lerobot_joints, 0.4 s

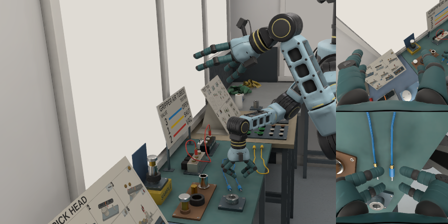R joints 35 -2 -63 73 30 -92 -141, 404 60 44, 0 0 -100, -93 -36 0, 25, tips 19 -20 109, 19 20 109, -19 21 109, -19 -20 109. L joints -7 63 68 122 -87 92 -117, 394 439 559, 85 -21 -48, -43 -80 -41, 112, tips 19 66 131, 19 -66 131, -19 -66 131, -19 66 131. Torso joints 804. Base. Camera 147 1458 737, 35 -90 -27, -94 -34 -7
{"right_j1.pos": 35.1, "right_j2.pos": -2.4, "right_j3.pos": -63.0, "right_j4.pos": 73.2, "right_j5.pos": 29.8, "right_j6.pos": -92.1, "right_j7.pos": -141.1, "right_grip.pos": 22, "right_thumb_x.pos": 18.6, "right_thumb_y.pos": -20.5, "right_thumb_z.pos": 109.0, "right_index_x.pos": 18.6, "right_index_y.pos": 20.3, "right_index_z.pos": 109.4, "right_middle_x.pos": -18.6, "right_middle_y.pos": 20.7, "right_middle_z.pos": 109.3, "right_ring_x.pos": -18.6, "right_ring_y.pos": -20.4, "right_ring_z.pos": 109.2, "left_j1.pos": -6.7, "left_j2.pos": 63.3, "left_j3.pos": 68.0, "left_j4.pos": 122.0, "left_j5.pos": -87.0, "left_j6.pos": 92.3, "left_j7.pos": -117.1, "left_grip.pos": 100, "left_thumb_x.pos": 18.6, "left_thumb_y.pos": 66.1, "left_thumb_z.pos": 131.0, "left_index_x.pos": 18.6, "left_index_y.pos": -66.1, "left_index_z.pos": 131.0, "left_middle_x.pos": -18.6, "left_middle_y.pos": -66.1, "left_middle_z.pos": 131.0, "left_ring_x.pos": -18.6, "left_ring_y.pos": 66.2, "left_ring_z.pos": 131.0, "t1.pos": 804.0, "forward.pos": 0.0, "left.pos": 0.0, "turn_left.pos": 0.0}

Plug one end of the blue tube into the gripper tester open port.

{"right_j1.pos": 34.7, "right_j2.pos": -4.0, "right_j3.pos": -64.4, "right_j4.pos": 67.2, "right_j5.pos": 28.8, "right_j6.pos": -87.7, "right_j7.pos": -142.1, "right_grip.pos": 22, "right_thumb_x.pos": 18.6, "right_thumb_y.pos": -20.5, "right_thumb_z.pos": 109.0, "right_index_x.pos": 18.6, "right_index_y.pos": 20.3, "right_index_z.pos": 109.5, "right_middle_x.pos": -18.6, "right_middle_y.pos": 21.1, "right_middle_z.pos": 109.5, "right_ring_x.pos": -18.6, "right_ring_y.pos": -21.0, "right_ring_z.pos": 109.4, "left_j1.pos": -6.7, "left_j2.pos": 63.3, "left_j3.pos": 68.0, "left_j4.pos": 122.0, "left_j5.pos": -87.0, "left_j6.pos": 92.3, "left_j7.pos": -117.1, "left_grip.pos": 100, "left_thumb_x.pos": 18.6, "left_thumb_y.pos": 66.1, "left_thumb_z.pos": 131.0, "left_index_x.pos": 18.6, "left_index_y.pos": -66.2, "left_index_z.pos": 131.0, "left_middle_x.pos": -18.6, "left_middle_y.pos": -66.2, "left_middle_z.pos": 131.0, "left_ring_x.pos": -18.6, "left_ring_y.pos": 66.2, "left_ring_z.pos": 131.0, "t1.pos": 804.0, "forward.pos": -0.1, "left.pos": -0.1, "turn_left.pos": 0.0}
